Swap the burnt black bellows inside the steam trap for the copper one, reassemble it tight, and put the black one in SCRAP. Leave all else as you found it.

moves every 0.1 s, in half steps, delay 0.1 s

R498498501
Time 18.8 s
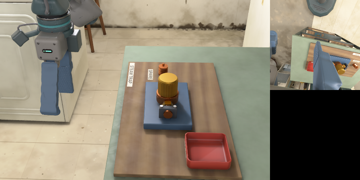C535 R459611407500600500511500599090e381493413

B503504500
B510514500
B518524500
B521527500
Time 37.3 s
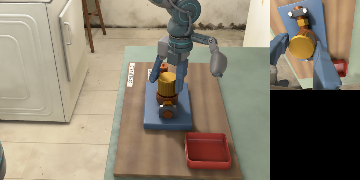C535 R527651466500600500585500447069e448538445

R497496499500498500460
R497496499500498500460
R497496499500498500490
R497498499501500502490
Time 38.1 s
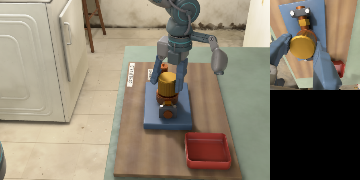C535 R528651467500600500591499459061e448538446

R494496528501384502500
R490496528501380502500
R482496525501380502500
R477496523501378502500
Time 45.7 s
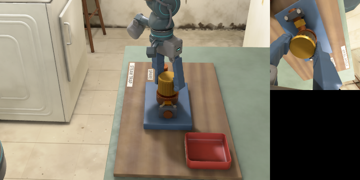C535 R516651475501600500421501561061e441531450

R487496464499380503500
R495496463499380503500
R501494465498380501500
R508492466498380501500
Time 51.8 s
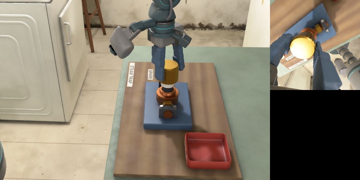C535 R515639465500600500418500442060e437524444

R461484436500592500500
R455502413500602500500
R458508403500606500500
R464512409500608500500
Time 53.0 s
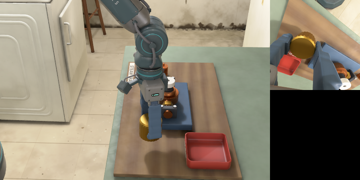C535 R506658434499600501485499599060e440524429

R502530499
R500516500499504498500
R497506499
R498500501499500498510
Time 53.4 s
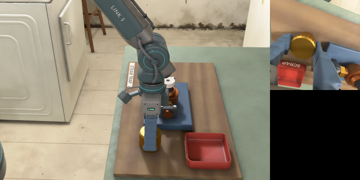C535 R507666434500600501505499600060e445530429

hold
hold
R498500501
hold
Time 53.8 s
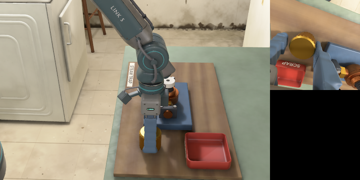C535 R507667434500600500505500600070e445530430

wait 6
R498498501
hold
hold
hold
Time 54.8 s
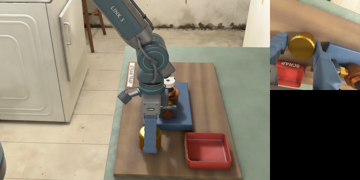C535 R507667434500600500505500600070e445530430

R498474501
R499450503500500500497
R499416503
R497400503501500502493
R506394519
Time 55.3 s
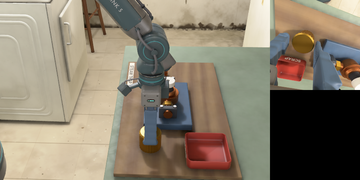C535 R507658435500600500505500600067e441525430

R513406542500500500497
R526436574
R533466595500500500497
R536488607
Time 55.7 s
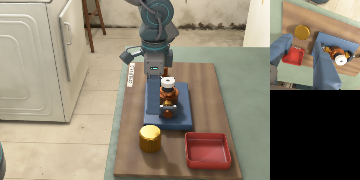C535 R510640443501600500505500600060e434518433

R536494608500500500497
R534494607
R531494600
R524504574
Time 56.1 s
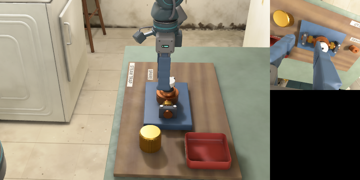C535 R518639465500600499505501600054e438525444

R515514546
R506514519
hold
hold
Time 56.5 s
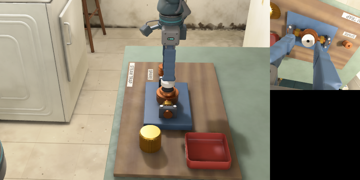C535 R522641476500600500505500600054e441531450

hold
hold
R497516497500500500497
R498532496
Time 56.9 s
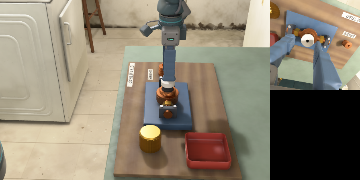C535 R522641476500600500505500600054e441531450

R497536493
R499524492
hold
R497502497
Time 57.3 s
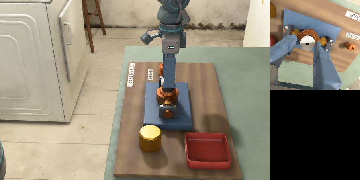C535 R522647475500600500505500600051e443534450

hold
hold
R498496496500500500486
hold
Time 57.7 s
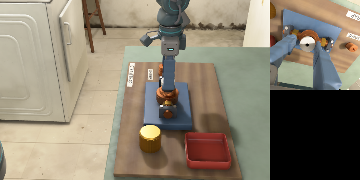C535 R522648475500600500505500600051e444534450

hold
hold
R496502502503500501497
hold
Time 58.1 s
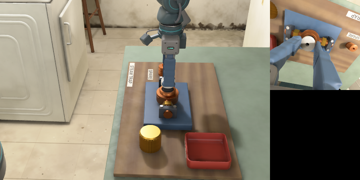C535 R522647475500600499505501600038e443534450

R497498499503500501490
R497484499502500499490
R485472500502500499509
R463462500
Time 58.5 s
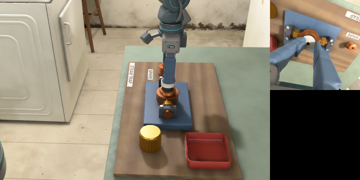C535 R522645475500600500505500600027e443533450

R463472500
hold
hold
hold
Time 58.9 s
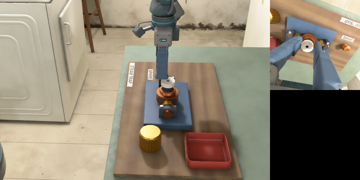C535 R517641475500600500505500600037e439527449

hold
hold
R506496500500500500515
R515496500500500500517
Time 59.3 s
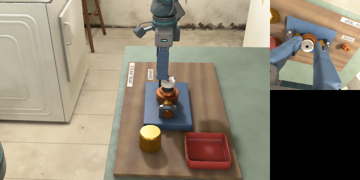C535 R517641475500600500505500600037e439528449

R520494502
R518494501
R511494500
hold
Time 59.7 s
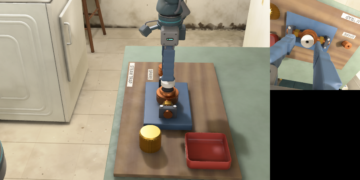C535 R521641476500600500505500600054e441530450

R497496499
hold
hold
R498516496
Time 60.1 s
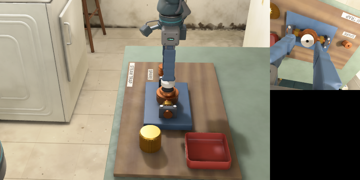C535 R521641476500600500505500600054e441531450

R498532494
R497538493
R499524492
R497510493
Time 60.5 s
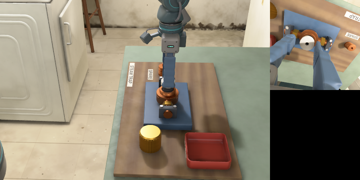C535 R522647475500600500505500600054e443533450

hold
hold
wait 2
R497498499500500500482
hold
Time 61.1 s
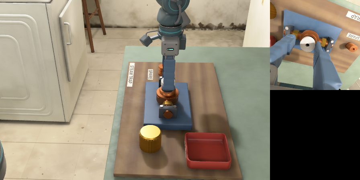C535 R521648475500600500505500600054e443534450

hold
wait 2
R498496496500500500494
R498488496
R497474499
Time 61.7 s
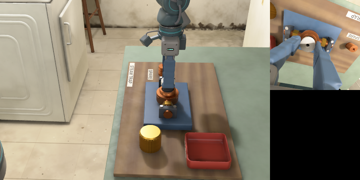C535 R521648475500600500505500600041e444534450

R485462500
R461460501
R431472501
R406490502
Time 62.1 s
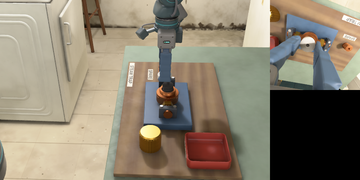C535 R517641475500600500505500600041e440529449

R398518504
R404546503
R430574503
R461594501
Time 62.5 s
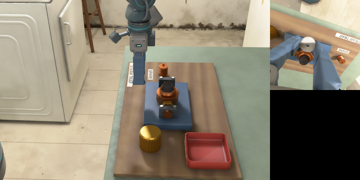C535 R498647476500600500505500600041e431520450

R484594498
R495580498
R497554497
R497534497
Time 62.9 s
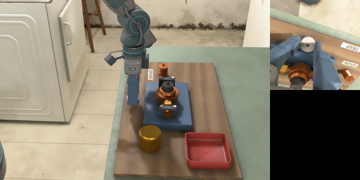C535 R495665476499600500505500600041e437527453

R497518497
R497506499
R498500501499500498510
R498496501499500498509
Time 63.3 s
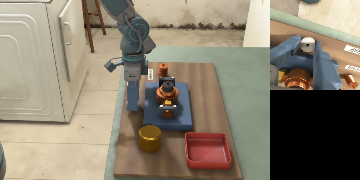C535 R495669476500600500505500600041e439530454

hold
hold
hold
hold
hold
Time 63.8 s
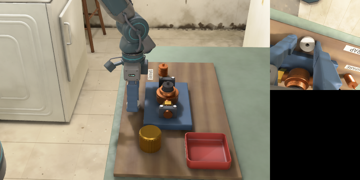C535 R495669477500600500505500600050e439530454

R498478501
R499458503
R499430503
R497412499500500500497
R507400497
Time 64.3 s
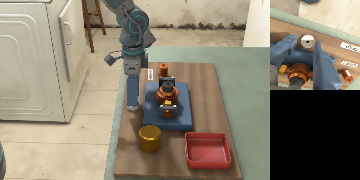C535 R495662477500600500505500600050e436526453

R522404495
R552426494501500502500
R577452492
R594480491
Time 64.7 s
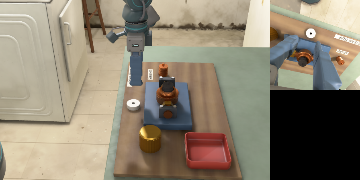C535 R500644477501600500505500600047e431519450

R592494492
R571500494
R550498495
R524498496
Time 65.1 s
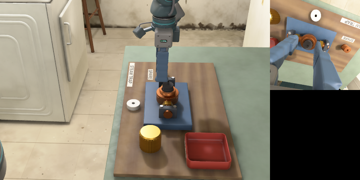C535 R518642475499600500505500600047e440529449

hold
hold
R497496497
hold
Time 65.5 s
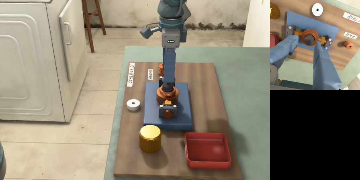C535 R521642475500600500505500600047e442531449

hold
R499514498500500500497
R498528496502500499496
R498538496
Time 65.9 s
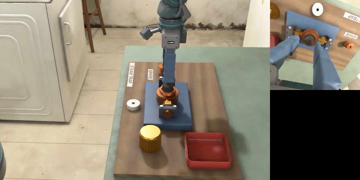C535 R522644475500600500505500600043e442532449

R498536494
R497530493
R499518492
R497506493
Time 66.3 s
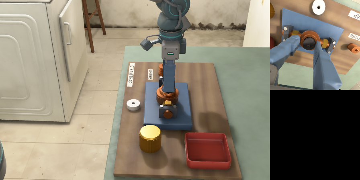C535 R522651474500600501505499600043e445535450

hold
hold
hold
R497498497500500500485
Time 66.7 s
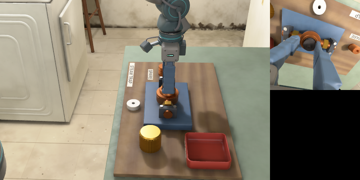C535 R522652474500600501505499600043e445535449

hold
hold
hold
R499496498
R499488498500500500496
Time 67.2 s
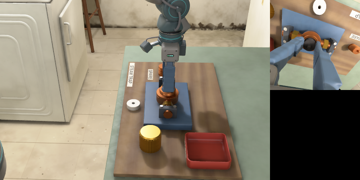C535 R522652474500600501505499600032e445535449

R497478499
R497464497
R498458494
R508456473
